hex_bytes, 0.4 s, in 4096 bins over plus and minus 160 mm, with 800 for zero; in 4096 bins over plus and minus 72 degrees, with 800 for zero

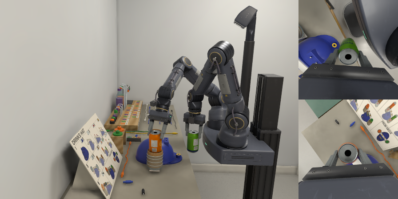R 40 455 1222, -23 91 -35, -84 0 54, 63. L 255 496 1346, 0 100 0, 84 0 -54, 64. Base. Camera 648, 0 22 98, 100 -2 0

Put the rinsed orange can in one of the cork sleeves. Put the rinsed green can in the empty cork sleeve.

8268068018008047FF70F8008008008008008006DF800800800
